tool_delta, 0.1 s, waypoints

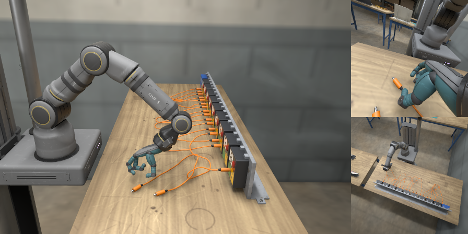R -96 527 734, -11 91 -41, -94 3 33, 23, tips 13 15 91, 14 64 92, 5 37 63. Base. Camera 1422, 1 40 92, 100 -3 0

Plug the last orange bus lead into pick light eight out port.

R496497512499499501494t501504500i501496500m500500500 B500500500
